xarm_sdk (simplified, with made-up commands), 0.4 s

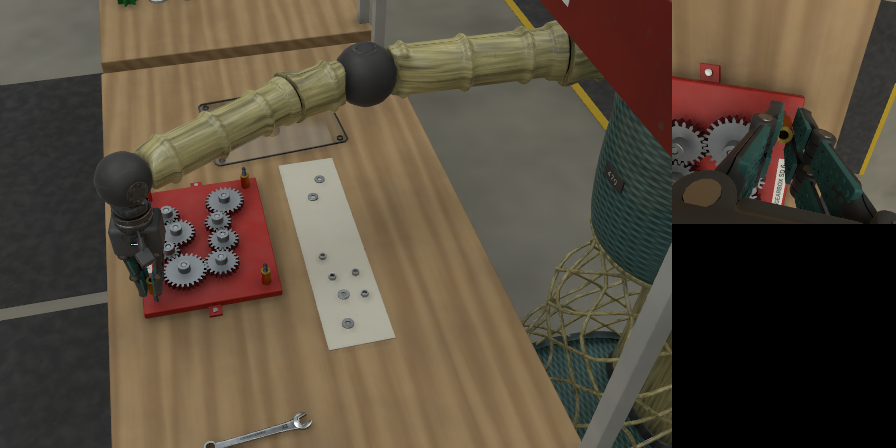R 1022 -48 77, -1 1 -100, 99 -14 -1, 13. Base. Camera 904 879 1090, -16 -69 -71, -98 22 0
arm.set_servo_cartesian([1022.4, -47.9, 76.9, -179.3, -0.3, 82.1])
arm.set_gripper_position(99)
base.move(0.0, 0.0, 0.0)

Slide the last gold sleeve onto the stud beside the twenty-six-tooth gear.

arm.set_servo_cartesian([1022.6, -47.8, 66.9, -179.5, -0.3, 82.1])
arm.set_gripper_position(74)
